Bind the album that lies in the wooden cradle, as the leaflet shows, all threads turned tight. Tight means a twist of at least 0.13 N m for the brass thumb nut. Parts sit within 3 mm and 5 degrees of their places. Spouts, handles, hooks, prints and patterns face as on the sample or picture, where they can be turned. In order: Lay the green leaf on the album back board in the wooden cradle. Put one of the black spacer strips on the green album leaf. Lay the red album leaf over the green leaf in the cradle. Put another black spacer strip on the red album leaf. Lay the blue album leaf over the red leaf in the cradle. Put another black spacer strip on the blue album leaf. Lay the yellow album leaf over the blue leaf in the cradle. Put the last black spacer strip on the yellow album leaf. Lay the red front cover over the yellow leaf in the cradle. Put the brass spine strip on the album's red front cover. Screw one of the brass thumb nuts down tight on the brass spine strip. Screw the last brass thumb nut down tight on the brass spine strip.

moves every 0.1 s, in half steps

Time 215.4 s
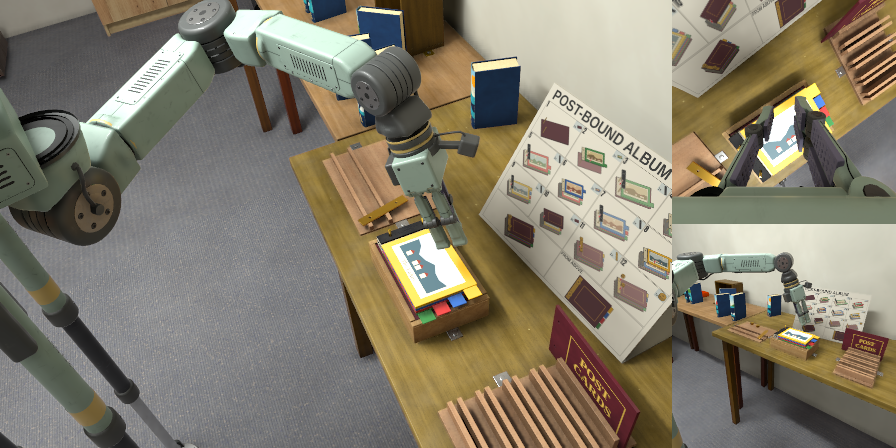C545 R518670408529592473470482406026e433622484

R549496448480554481500
R549496450481552477500
R546498451481550473500
R546502455481546471500e525554481
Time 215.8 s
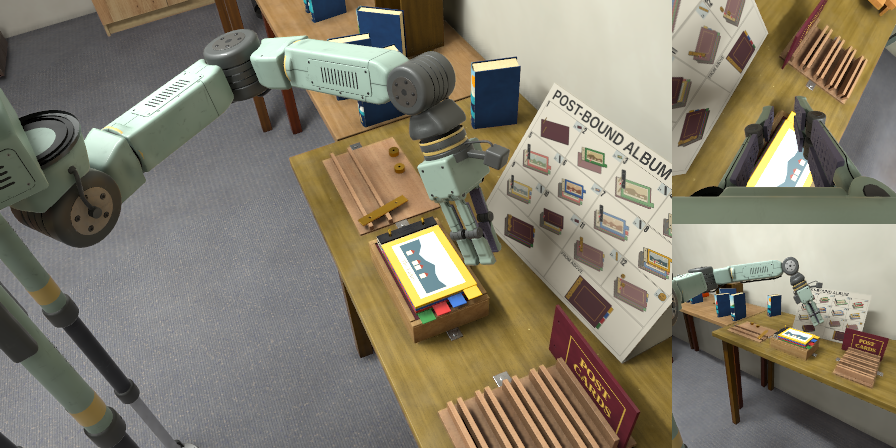C545 R529669397527582450434478428026e440635480

R543504461481542471500e521552480
R541506465481538471500e519554478
R536508468483532472500e517550478
R531508474487526472500e515544480
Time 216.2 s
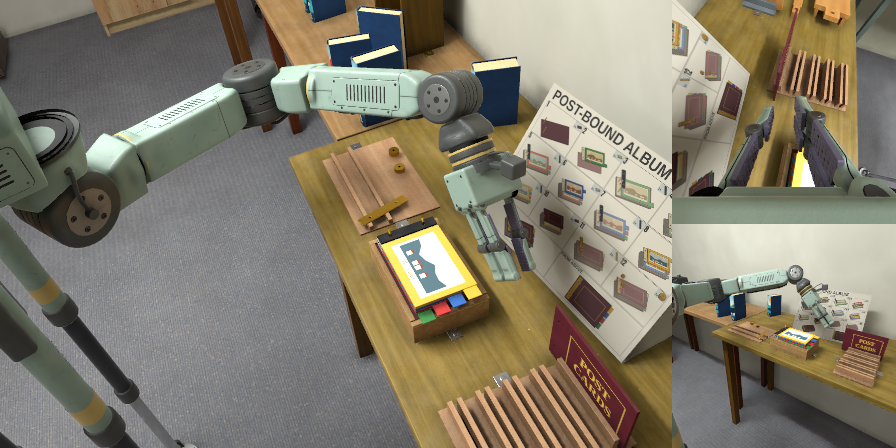C545 R537671390526569433413486452026e444645475

R529510477489522474500e512538481
R524510483491516479500e510532483
R520508486492512483500e506528487
R513506492494508487500e503522490
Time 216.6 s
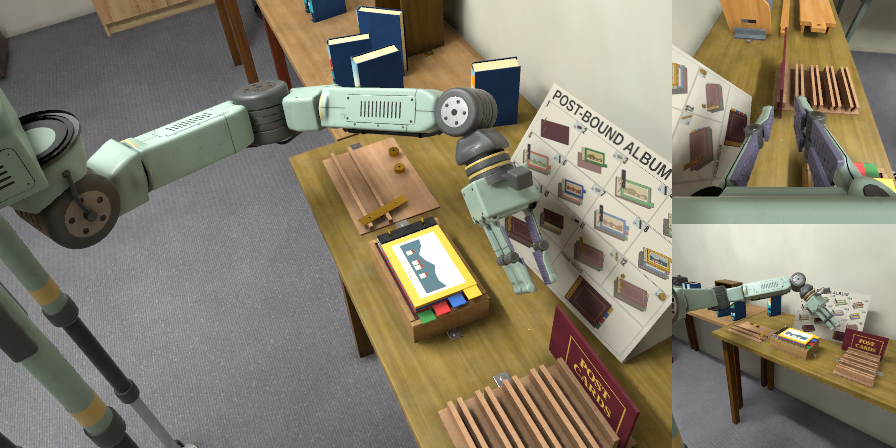C545 R542672386526561425407496464026e447653471

R509506495497506492500e503510494
R504502497499504496500
hold
hold
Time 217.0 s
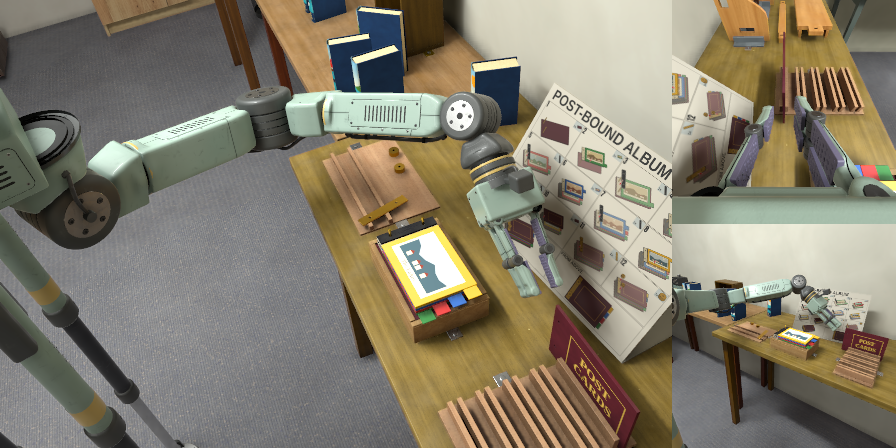C545 R544673385526557422405500468026e447654470

hold
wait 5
R500510496500500500490
R503522490
R508536481
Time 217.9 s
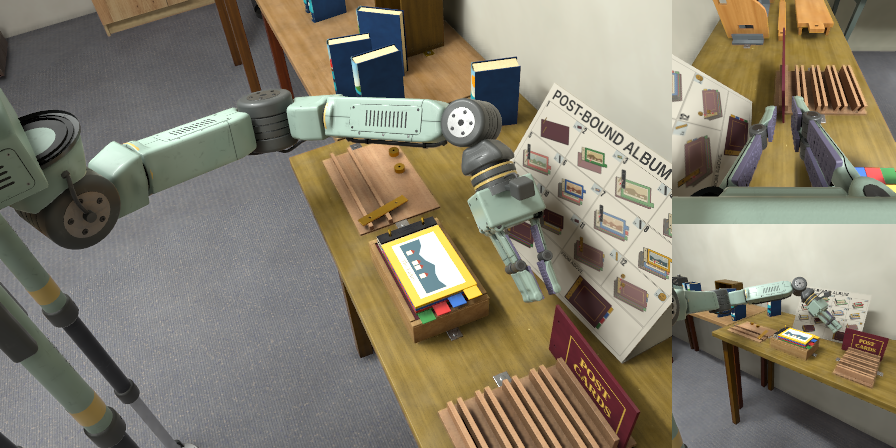C545 R544676384526557423405500468016e447655470

R511544473
R510542469
R510534469500500498500
R509522477
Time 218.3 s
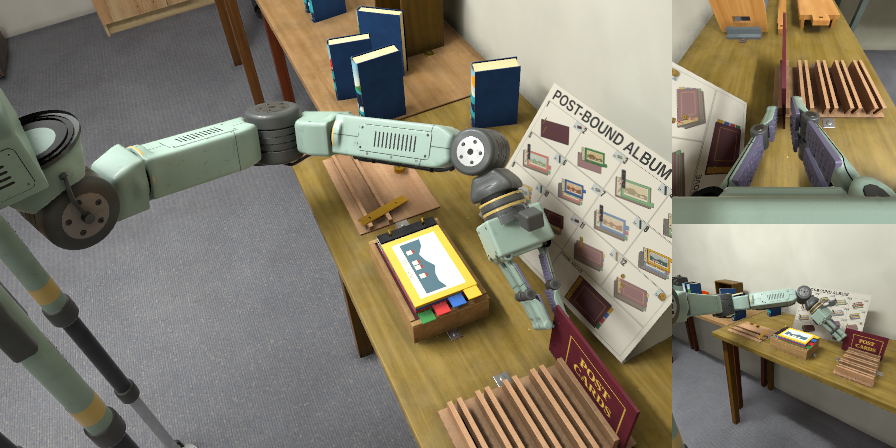C545 R547685377527557422405501468016e450659466

R506514483
R503506492
R500502496
hold
R500500500
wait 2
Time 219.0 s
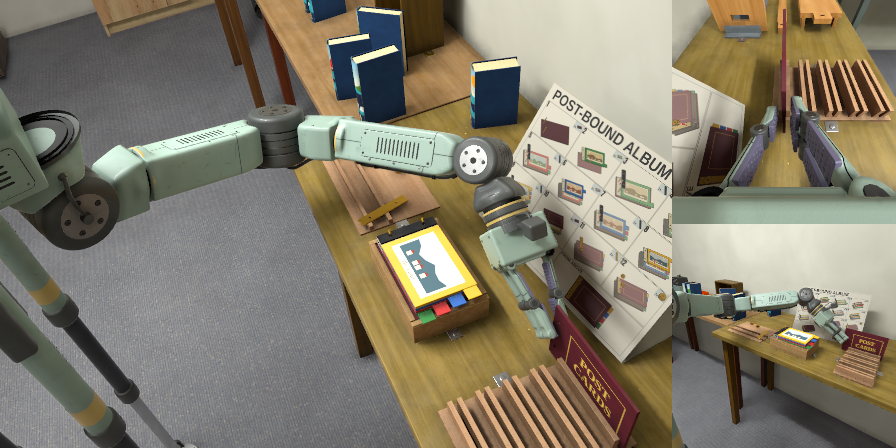C545 R547686376527557423405501468016e451660464

R500500500500500500484
hold
hold
hold
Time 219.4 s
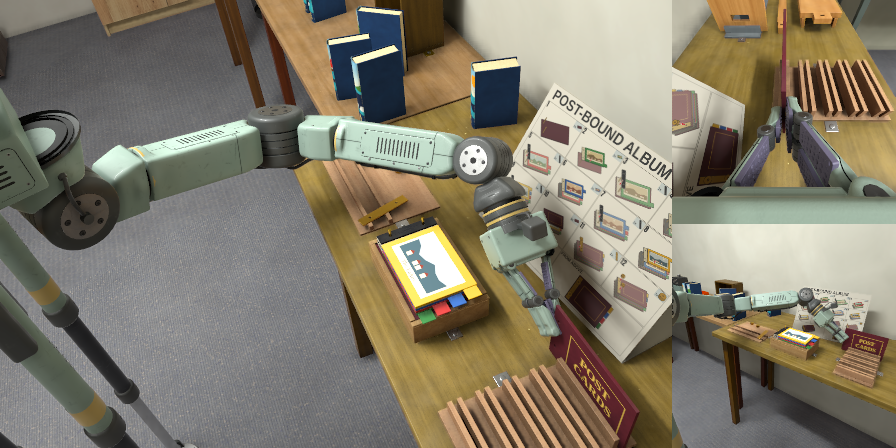C545 R547686375527557423405501468004e451660464

hold
hold
hold
hold
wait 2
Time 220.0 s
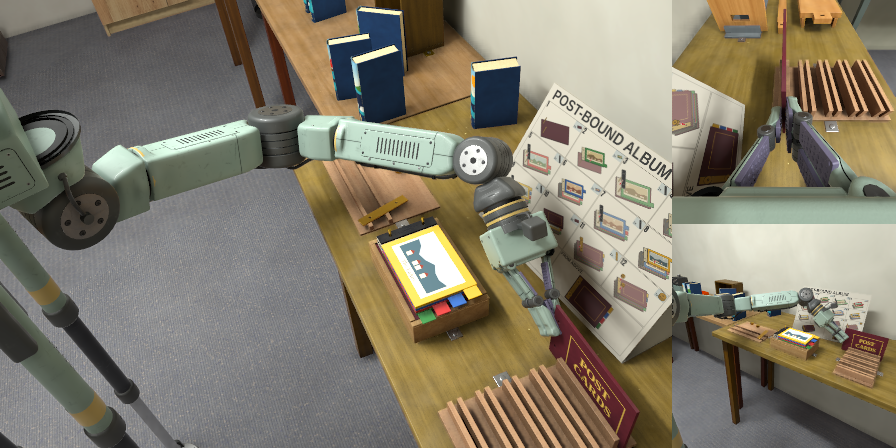C545 R547686375527557423405501468004e451660464

R500490500
R500478502
R497458506
R497444512
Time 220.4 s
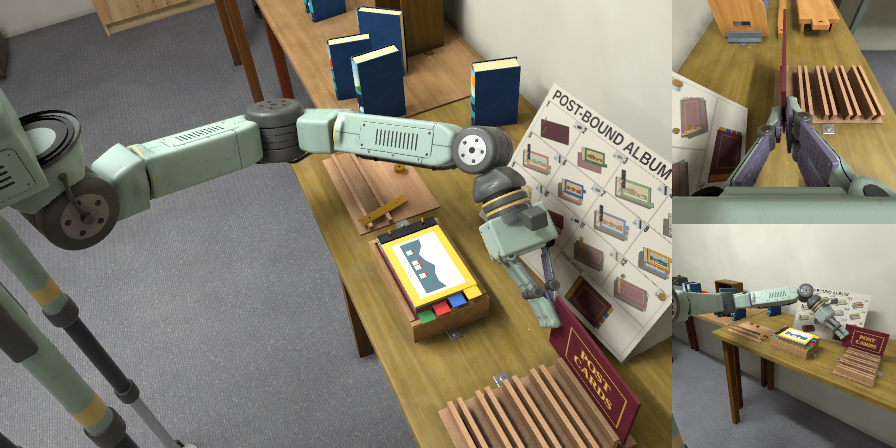C545 R547680376527558423405501468004e451657465

R493428521
R490420531498502502500
R484420544498502504500
R479434552497500508500
